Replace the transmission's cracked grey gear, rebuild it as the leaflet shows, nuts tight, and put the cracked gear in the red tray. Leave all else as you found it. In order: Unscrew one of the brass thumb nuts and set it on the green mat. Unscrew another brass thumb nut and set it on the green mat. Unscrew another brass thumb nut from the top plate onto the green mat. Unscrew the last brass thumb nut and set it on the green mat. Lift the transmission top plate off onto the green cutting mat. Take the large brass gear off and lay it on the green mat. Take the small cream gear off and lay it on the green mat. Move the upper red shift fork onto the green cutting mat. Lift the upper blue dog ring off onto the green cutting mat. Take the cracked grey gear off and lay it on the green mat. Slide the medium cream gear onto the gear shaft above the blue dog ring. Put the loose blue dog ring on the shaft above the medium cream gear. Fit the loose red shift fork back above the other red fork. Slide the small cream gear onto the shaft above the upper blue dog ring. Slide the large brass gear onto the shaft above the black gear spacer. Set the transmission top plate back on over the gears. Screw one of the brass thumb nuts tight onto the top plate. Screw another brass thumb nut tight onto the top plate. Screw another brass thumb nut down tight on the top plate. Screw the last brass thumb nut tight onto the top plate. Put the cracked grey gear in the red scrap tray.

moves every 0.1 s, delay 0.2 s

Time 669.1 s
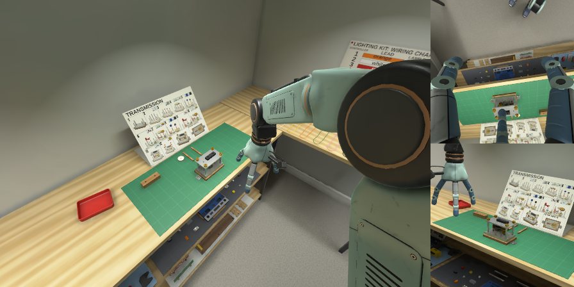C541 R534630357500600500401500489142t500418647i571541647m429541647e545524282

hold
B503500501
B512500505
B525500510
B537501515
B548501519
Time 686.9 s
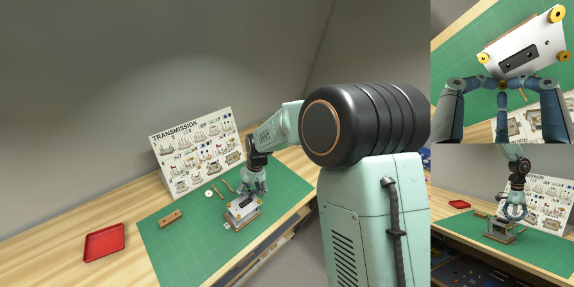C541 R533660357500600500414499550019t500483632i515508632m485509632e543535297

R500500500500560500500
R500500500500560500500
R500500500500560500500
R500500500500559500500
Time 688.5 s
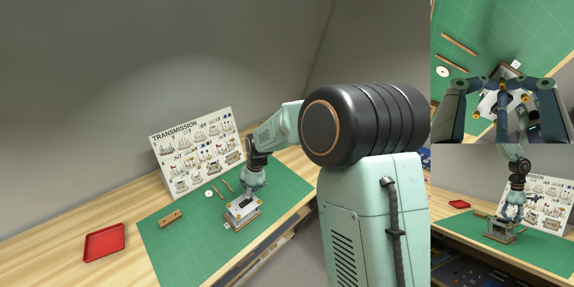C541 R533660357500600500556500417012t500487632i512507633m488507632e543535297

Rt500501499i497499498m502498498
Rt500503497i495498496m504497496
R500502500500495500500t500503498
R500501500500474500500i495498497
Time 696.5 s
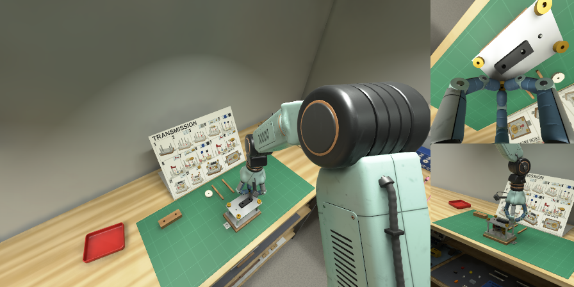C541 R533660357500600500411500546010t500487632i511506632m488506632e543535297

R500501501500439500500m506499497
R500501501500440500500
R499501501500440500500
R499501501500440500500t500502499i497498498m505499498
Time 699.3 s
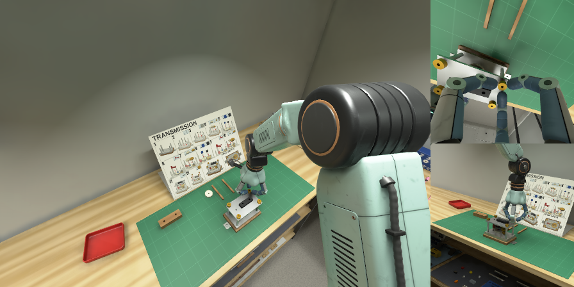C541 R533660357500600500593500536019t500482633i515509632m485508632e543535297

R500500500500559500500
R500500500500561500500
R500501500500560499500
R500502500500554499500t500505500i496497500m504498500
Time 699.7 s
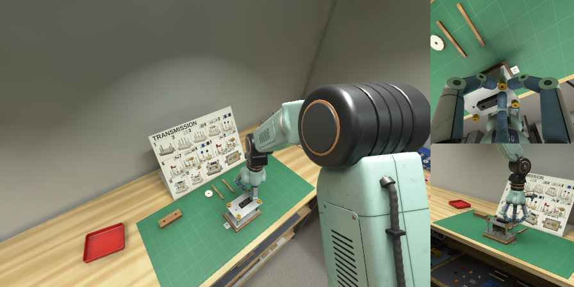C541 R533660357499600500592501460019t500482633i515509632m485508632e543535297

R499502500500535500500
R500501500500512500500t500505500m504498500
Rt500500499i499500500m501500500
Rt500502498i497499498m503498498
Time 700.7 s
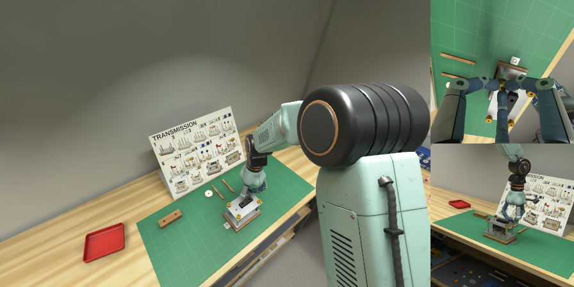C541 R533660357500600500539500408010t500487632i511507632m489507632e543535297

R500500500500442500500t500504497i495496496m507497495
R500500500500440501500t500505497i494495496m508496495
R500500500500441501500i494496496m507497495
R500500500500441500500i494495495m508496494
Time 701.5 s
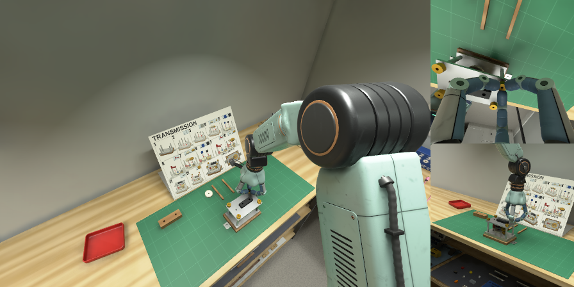C541 R533660357500600500586500551010t500487632i511507632m489506632e543535297

R500499500500440500500
R500499500500442500500
R500499500500440500500
R500499500500440500500
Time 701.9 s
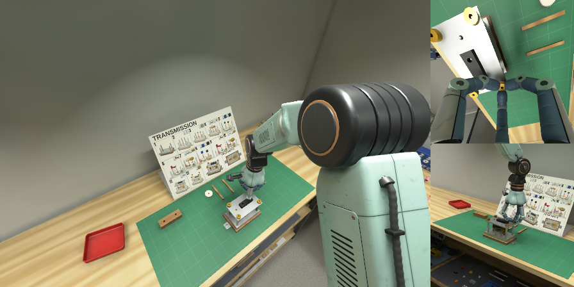C541 R533660357500600501514499599010t500487632i511507632m489506632e543535297

R500499500500441500500
R500500500500440500500
R500500500500440500500
R500500500500440500500
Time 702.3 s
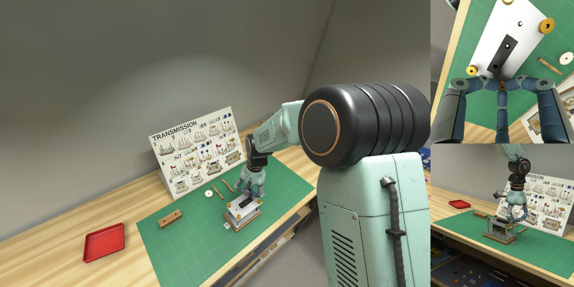C541 R533660357500600501440499580010t500487632i512506632m489507632e543535297

R500500500500440500500
R500500500500441500500
R500500500500441500500
R500500500500441500500
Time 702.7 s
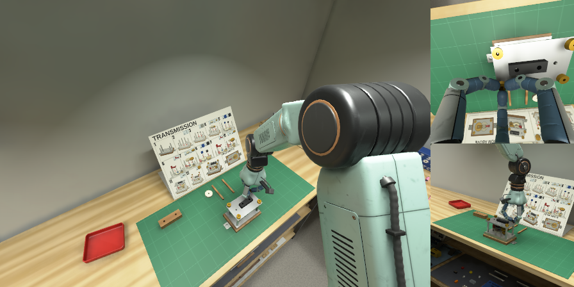C541 R533660357499600501400499503010t500487632i512506632m489507632e543535297

R500500500500440500500
R500499500500441500500
R500499500501445500500
R500500500501464500500
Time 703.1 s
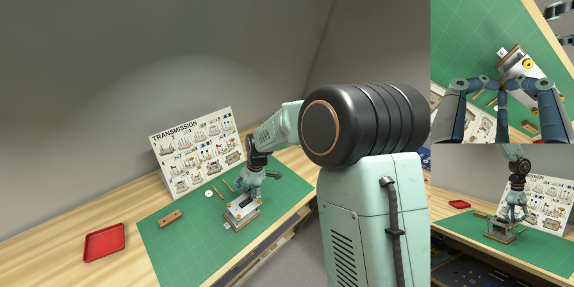C541 R533660357499600500444500417010t500487632i512506632m489507632e543535297

R500500500500487500500
Rt500504498i494496496m506495496
Rt500503499i495497497m505496497
R500499500t500503498
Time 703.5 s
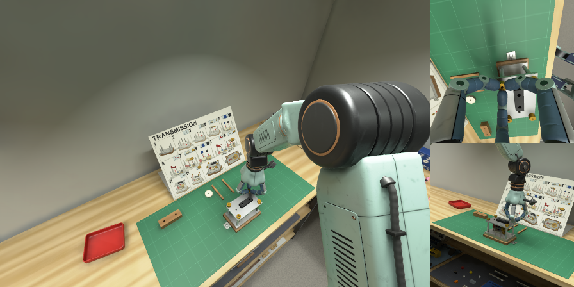C541 R533660357500600501494501400010t500487632i512506632m489507632e543535297

R500494500
R500490500500503500500
R503488502500519500500
R506490504500536500500
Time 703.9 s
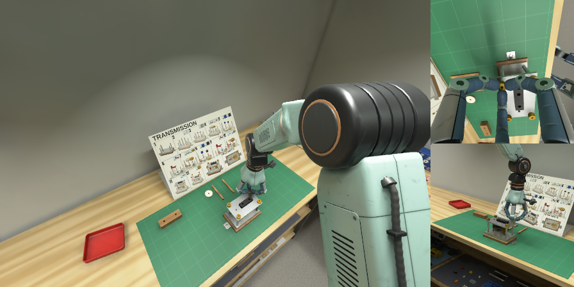C541 R533659357500600500494500400010t500487632i511506632m489506632e543535296

R510493508500547500500
R514496511500553500500t500505498i494496496m506496495
R517501513500555500500t500505497i493496495m507495494
R519505514500555500500
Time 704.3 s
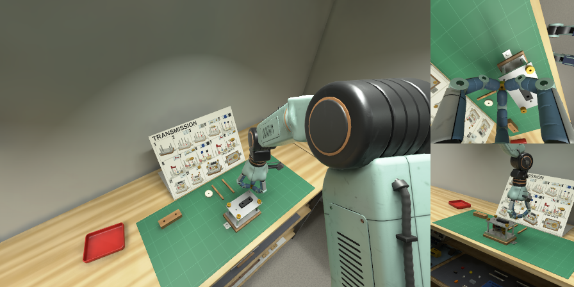C541 R536655359499600501449500414010t500487632i511506632m489506632e544533295

R521511516500556499500
R522517517500555499500
R522522516500555500500
R521524515501555500500
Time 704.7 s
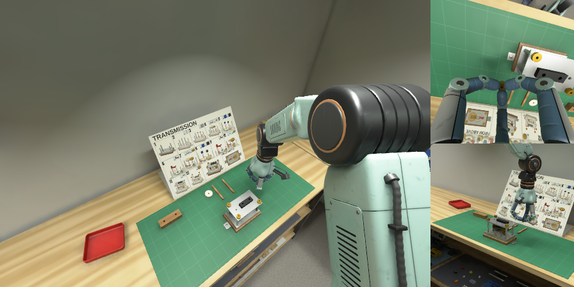C541 R544657365500600501402500480010t500487633i511506632m489506632e547537299

R518524513501556500500
R513523510500556500500
R508523506500556500500
R503524503501555500500
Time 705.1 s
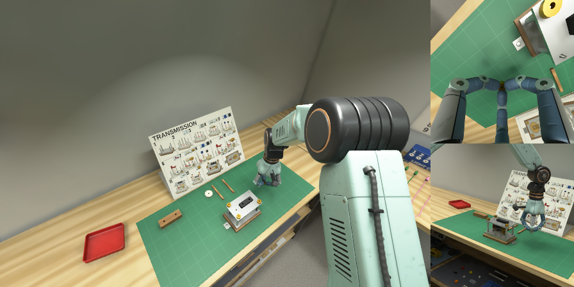C541 R552665371500600500413500550010t500487633i511506632m489506632e551545307

R501521501501550500500
R500519500500544500500
R500515500500526500500
R500510500501509500500
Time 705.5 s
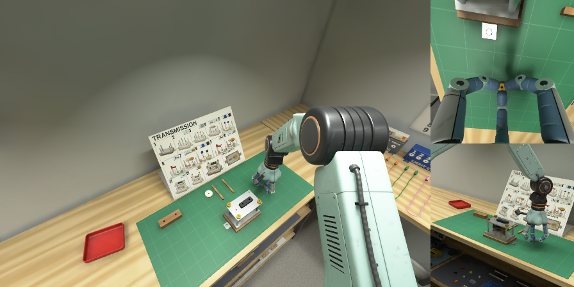C541 R555677373500600500487500599010t500487633i511506632m489506632e553552312

R500505499i494496496m506496495
Rt500504498i496497497m505496496
hold
hold
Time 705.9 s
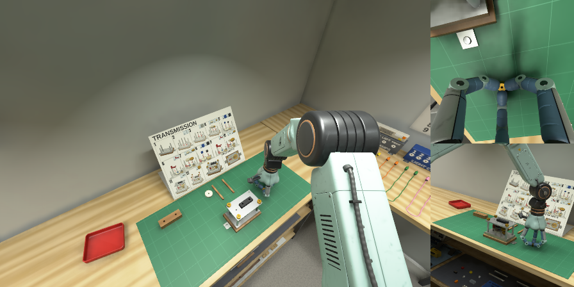C541 R555681373500600501511499599010t500487633i511506632m489506632e553555314

Rt500502499i498498498m502498498
Rt500500499i499500500m501500500
Rt500498500i502501500m498501500
Rt500496500i504502500m497502500
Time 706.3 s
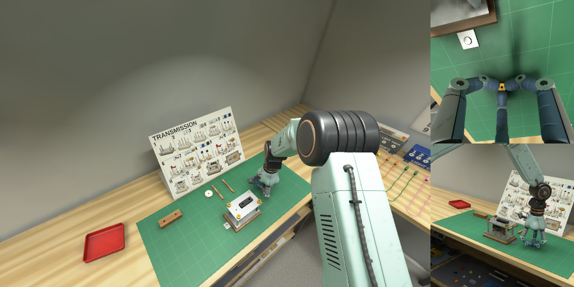C541 R555681373500600501510499599010t500487633i511506632m489506632e553555314

Ri503502500m497502500
hold
hold
hold
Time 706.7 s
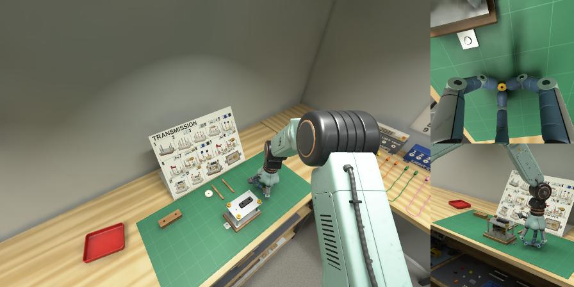C541 R555681373500600501510499599017t500483633i514508632m486508632e553555314

hold
Rm499500500
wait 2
R500493500
R500485500500503500500
R500478499500520500500
R499475498500539500500
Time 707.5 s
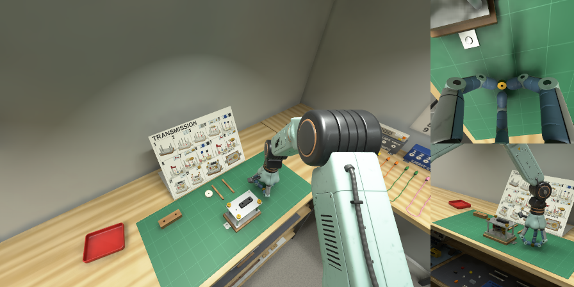C541 R555679373500600501511499599019t500482633i515508632m485508633e553554313

R497474495500549500500
R494475489500552501500
R491476482500552501500
R488476476499553500500
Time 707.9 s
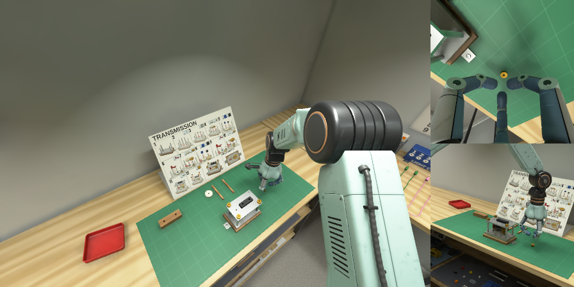C541 R554669372500600501564499577019t500482633i515508632m485508633e552547308

R486478473499553500500
R486481471500553500500
R486486470500554500500
R486492472499552501500
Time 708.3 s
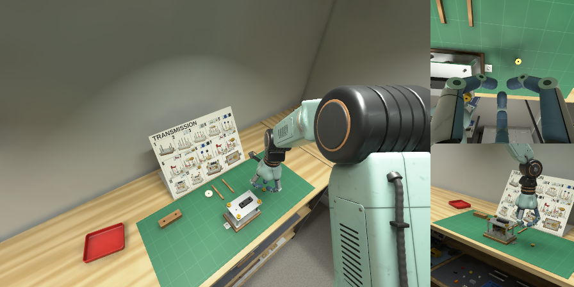C541 R549659361500600501600500508019t500482633i515508632m485508633e550537299

R487497475499553501500
R490501480499552500500
R493505486499550500500
R495508490500547501500
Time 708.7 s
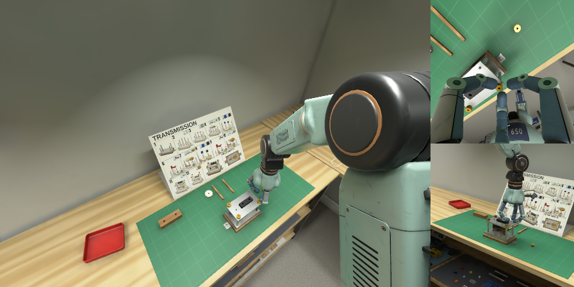C541 R544656350500600501581501441019t500482633i515508632m485508633e547529290

R497511494500528501500
R499511498500510500500t500505500i496498500m505498500
R500507500
Rt500505500i496498500m505498500
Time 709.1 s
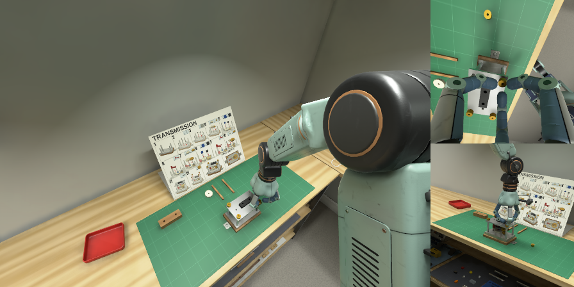C541 R541659346499600501532501405019t500482633i515508632m485508633e546529290

R500500500t500505500i500499500m505497500
Rt500499500m504497500
Rt500501498i498498498m502499498
Rt500504497i494497497m504497496
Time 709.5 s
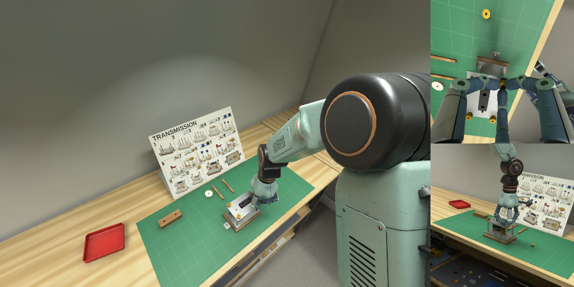C541 R541660346500600501531501405010t500487634i512507633m490506633e546530291

hold
Rt500504498
Ri493497496m505497496
Rt500505497m506496495
Ri492496495m507496495
Rt500506496i491496494m507495494
R500501500499496500500
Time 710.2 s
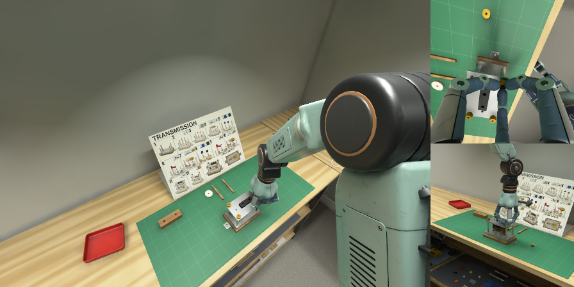C541 R541660346500600501531501405010t500487633i512507633m490506633e546530291

R500501500500476500500
R500501500500453500500
R500501500500442500500
R500501500500441500500i492494494m509496493
